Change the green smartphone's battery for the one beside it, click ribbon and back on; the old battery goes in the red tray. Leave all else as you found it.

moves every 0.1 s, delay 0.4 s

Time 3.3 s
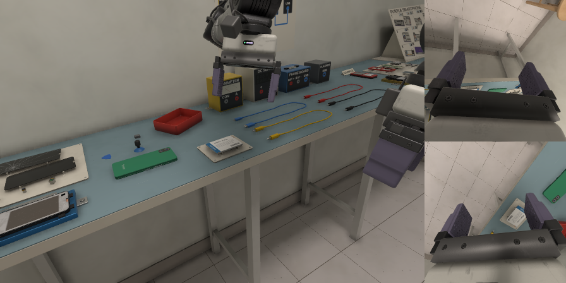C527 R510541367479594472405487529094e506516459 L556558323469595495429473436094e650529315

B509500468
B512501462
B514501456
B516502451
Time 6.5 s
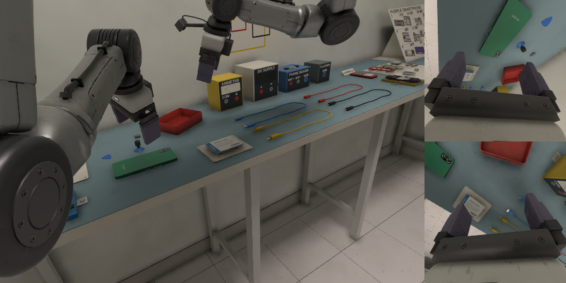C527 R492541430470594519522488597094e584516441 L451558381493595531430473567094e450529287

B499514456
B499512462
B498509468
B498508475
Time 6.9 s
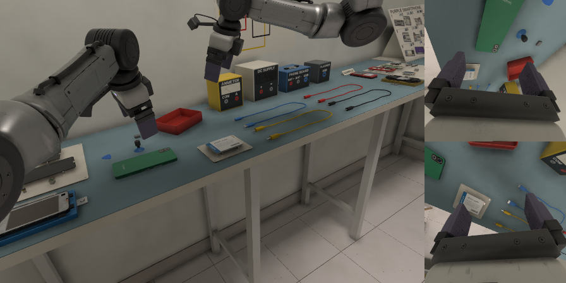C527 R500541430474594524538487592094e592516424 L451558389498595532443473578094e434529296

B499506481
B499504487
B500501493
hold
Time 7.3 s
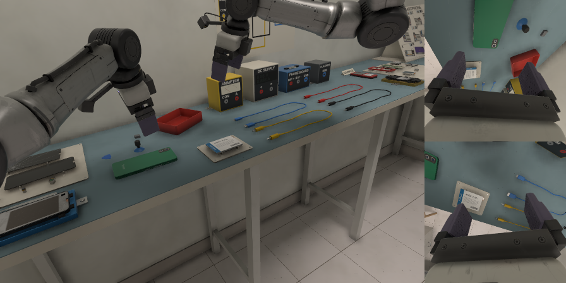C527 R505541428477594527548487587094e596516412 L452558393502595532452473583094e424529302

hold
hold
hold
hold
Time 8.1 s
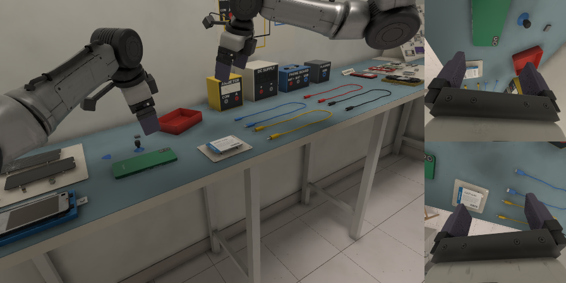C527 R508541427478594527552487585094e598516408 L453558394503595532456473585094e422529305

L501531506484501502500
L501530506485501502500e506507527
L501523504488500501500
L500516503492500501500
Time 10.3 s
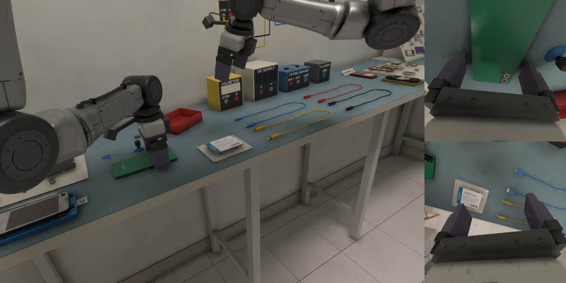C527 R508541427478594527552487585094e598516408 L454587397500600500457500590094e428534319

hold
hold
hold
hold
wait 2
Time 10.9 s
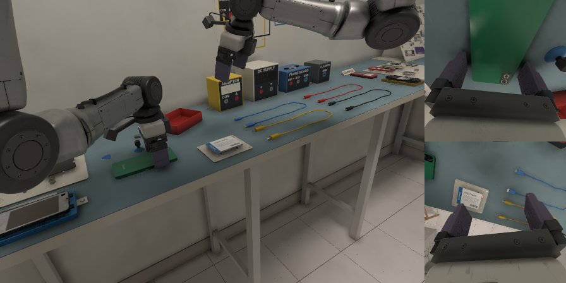C527 R508541427478594527552487585094e598516408 L453587397500600500457500590086e428534320

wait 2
R498502498503500506500 L500494500
R496505496506499513500 L500487500e496499501
R494508492511499521500 L500478499e495499502
R491509490514498527500 L502471501500502500500e496499504
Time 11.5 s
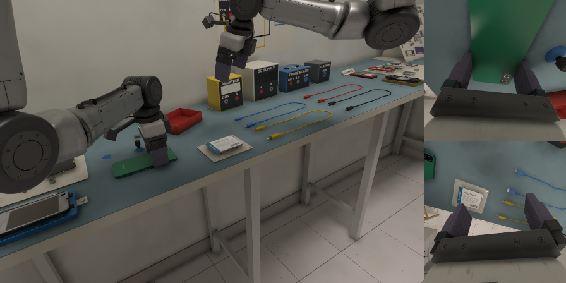C527 R508541427478594527552487585094e598516408 L453587397500600500457500590074e428534320

R490510489516498530500 L509467507499508500500e498501513
R491509489516498531500 L517467513500515500500e499502524
R492508489516498531500 L524468520500520500500e501503534
R492507488516497531500 L528469522500524500500
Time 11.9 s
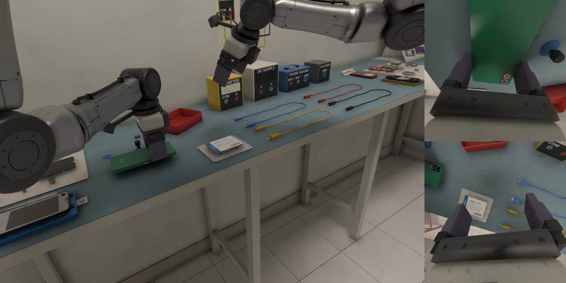C527 R506544425459583536553490584094e604516402 L453581397500600501457500590074e427534320

R492507487516497530500 L529469523500525500500
R493507488515497529500 L527470523500525500500
R495508488513498525500 L528470523500525500500
R498507490510499521500 L529470523500526500500
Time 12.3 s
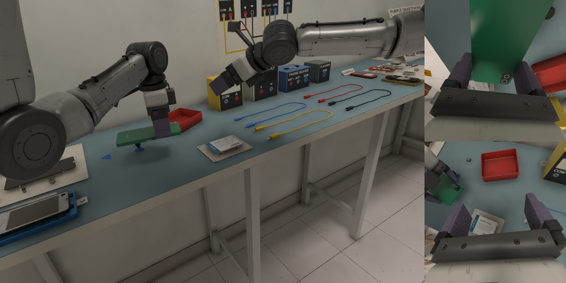C527 R502547421428549549554495584094e614517383 L461568403501600500478500597074e426535328

R496503496507500513500 L531469525500526500500e498487556
R491500504504500506500 L530469525500526500500e487478564
R481498513 L523473522500522500500e487476557
R473498517 L518479516500517500500e494481541
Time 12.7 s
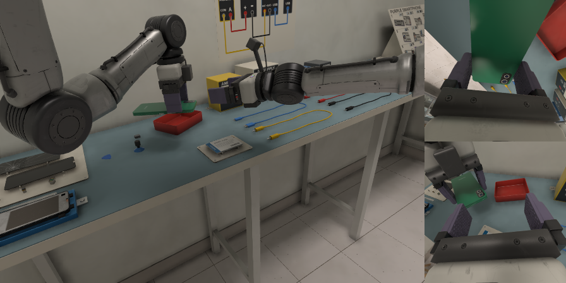C527 R499550416415510551551499586094e606524350 L472555412501600500514500599074e429534345

R472500516 L511489507500510500500e497488524
R476499514 L505495503e495493513
R485500509 Le495496505
hold
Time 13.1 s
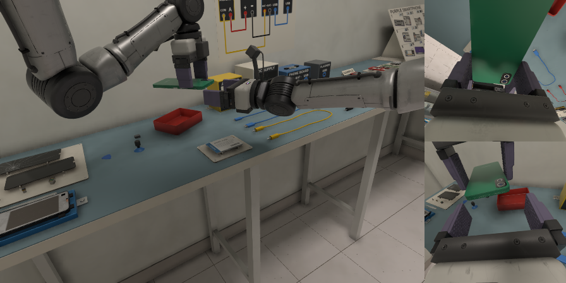C527 R494550418414500551551500586094e595528342 L483544422500600500546500589074e427527368

R499500500
hold
hold
hold
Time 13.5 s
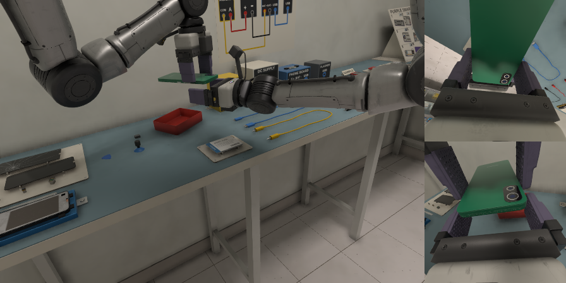C527 R486550423414500551551500586094e589532349 L485542423500600500551500586074e425524375

hold
R499499501
R497497503
R495495504
R494494505500500501500
R495494504
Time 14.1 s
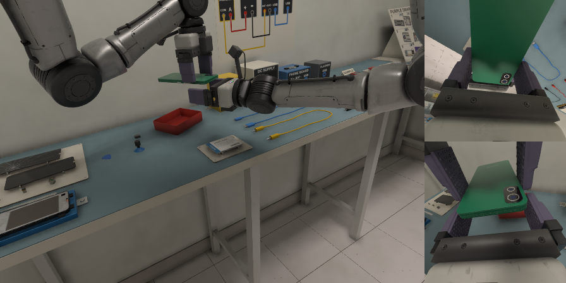C527 R486550423414500551551500586094e588532350 L485542423500600500551500586074e425523375

R497496502
hold
hold
R500500500500500500466
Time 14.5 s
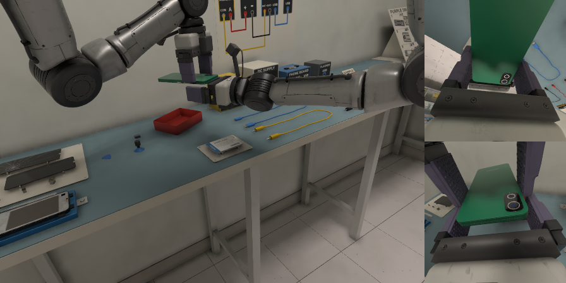C527 R484548424414500551551500586094e588532352 L485542423500600500551500586074e425523375

hold
hold
hold
hold
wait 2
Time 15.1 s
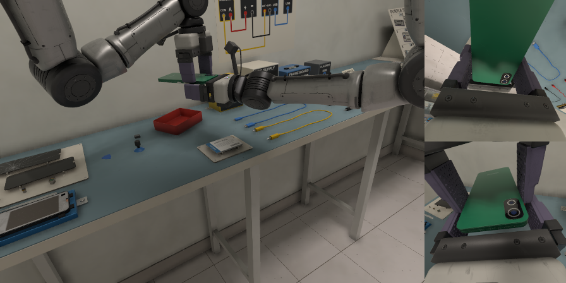C527 R483547425414499551551500586094e588532353 L485542423500600500551500586074e425523375

hold
hold
hold
L500498500e497498503
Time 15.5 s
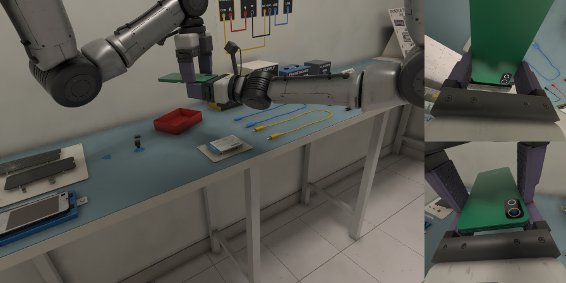C527 R483547425414499551551500586075e588532353 L485542423500600500551500586074e425523375

L500496500e495496506
L499493500e494494508
L500491500e494493509
L500488500e495493510
L501485500e495492511
L500487500e493490512
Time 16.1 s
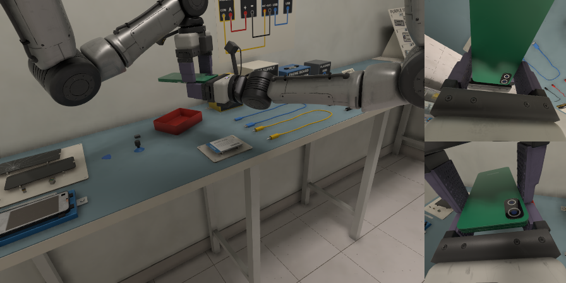C527 R483547424414499551551500586074e588532353 L485542423500600500551500586074e423522377

L499486500e491487515
L499486500e492488514
L500489500e494490510
L501494500e497494506
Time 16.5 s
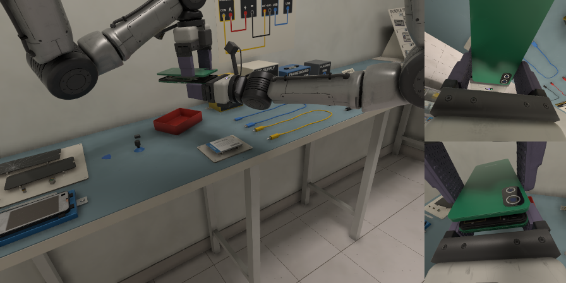C527 R483548425414500551551500586074e588532353 L485538423500600500551500586074e422520380

hold
hold
hold
L495500490500502500500e489497498
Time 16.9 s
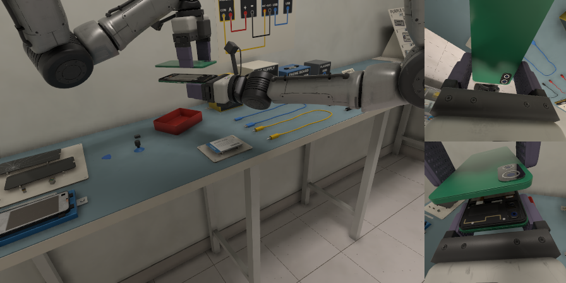C527 R483548425414499551551500586074e588532353 L485532423500600500551500586074e419515385

L489500478500505500500e476492497
L480500464500508500500e460484496
L476500455499510500500e452477496
L473500450499511500500e450471496
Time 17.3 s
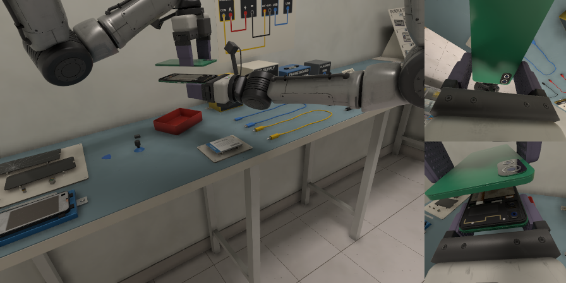C527 R484547425414500551551500586074e588532353 L485532422500600500552500586074e417514386

L474502450499511500500e454470495
L478512457499509499500e465482487
L484524469499507500500e476497480
L492540483e489509477
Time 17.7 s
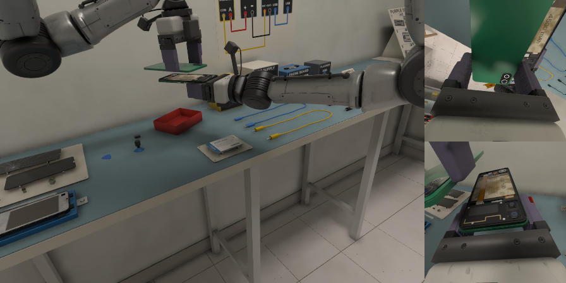C527 R483547425414499551551500586074e588532353 L478532408500600500561500579074e405509384

L498551494500501500500e497513478
L500557499e501516479
L500558500e505519478
L500558500e507518481
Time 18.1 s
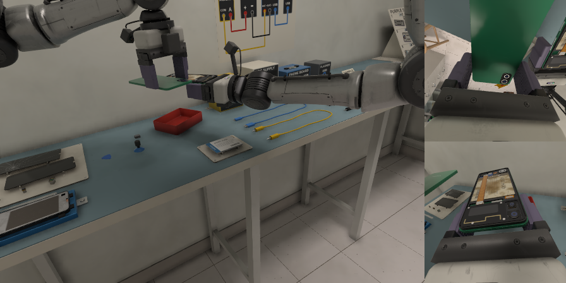C527 R483548424414499551551500586074e588532353 L470538392500600499570500572074e390502379

R500499500 L500556500e509515485
L500551501e509512490
L500544501e509511492
L500535500e508509494
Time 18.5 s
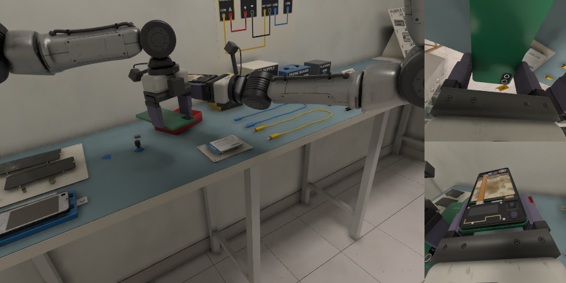C527 R483548425414499551551500586074e588532353 L470562391501600499570500572074e391508370

L500526500e507507496
L500516500
L500509500500500500516
hold
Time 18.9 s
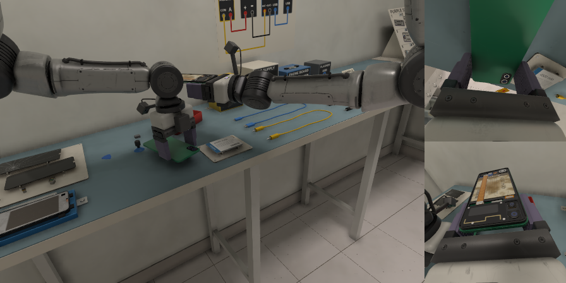C527 R483547425414500551551500586074e588532353 L470582391501600499570500572074e395513366

hold
hold
hold
hold
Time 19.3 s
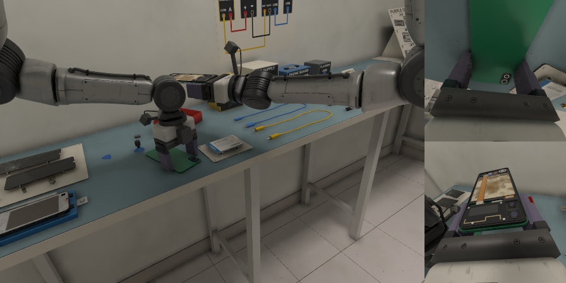C527 R483547425414499551551500586074e588532353 L470588391500600500570500572074e397516364

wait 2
L500491501
L500481501
L500467501502500499500
L500457501505500498460e486488503
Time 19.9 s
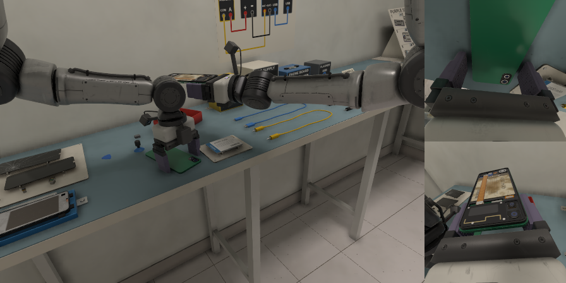C527 R483547425414499551551500586074e588532353 L470588391501600499570500571090e397516364

L501449501509500497460e483486502
L501446502512500496460e483487500
L501445502512500495500e485488499
L500444502509500496460e489488504
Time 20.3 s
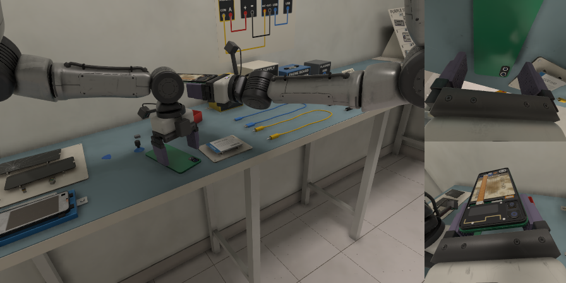C527 R483547425414499551551500586074e588532353 L470579392502600501570498571090e393513365

L500444501500500500460e497488516
L500446500492500504460e506488528
L502451504488499506460e514489536
L505459512488497507466e518485543
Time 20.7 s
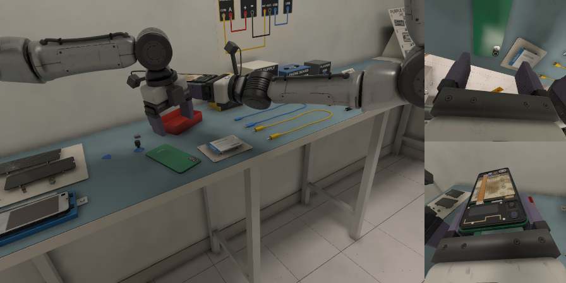C527 R483548424414500551551500586074e588532353 L470559392506599515570485570075e388509365

L511476527494493508500e523477552
L516491542501490509500e526468557
L519500550505488509500e530471551
L519502550506488508500e531482537
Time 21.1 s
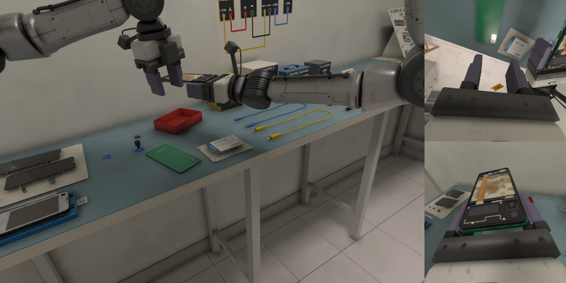C527 R483547425414499551551500586074e588532353 L470538393504600509569491571039e389504374

L517502542505490507500
L513502533505493506500
L507501519503496503500
L502501507
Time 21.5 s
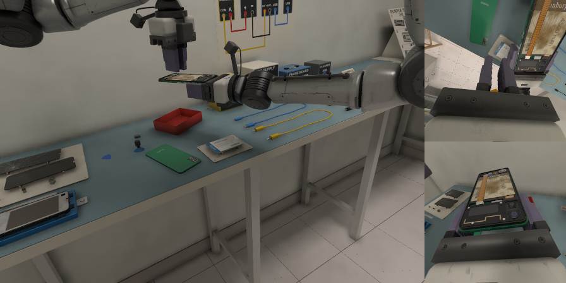C527 R483547425414499551551500586074e588532353 L475532407491599506560500580014e399493395

hold
hold
hold
L500504500
